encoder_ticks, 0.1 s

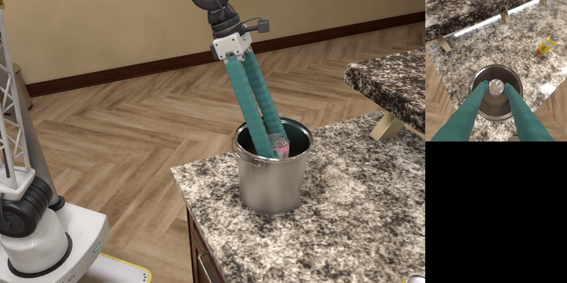R joints -19 4 99 -8 56 -159, 787 206 149, 38 1 -92, 3 -100 0, 65. Torso joints 180. Camera 960 -567 726, -33 75 -58, 92 38 -3
1827,2091,3172,1955,2687,237,65,180

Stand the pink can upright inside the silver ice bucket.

1827,2098,3210,1953,2645,244,55,180
